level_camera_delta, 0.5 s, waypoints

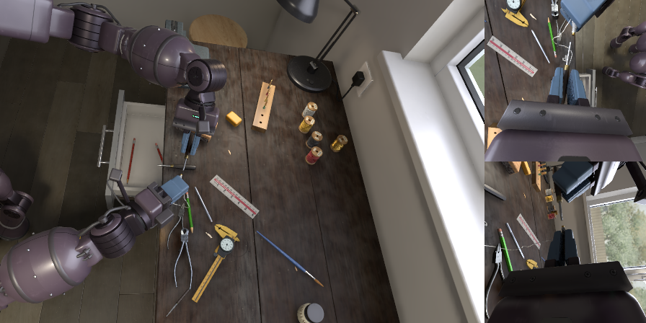R 42 734 361, 69 0 72, 0 -100 0, 5. L 56 722 461, -7 85 -53, -99 0 13, 11. Camera 1639, 21 83 51, 97 -25 0

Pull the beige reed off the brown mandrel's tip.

R500500500500500500499 L518555559500432500489
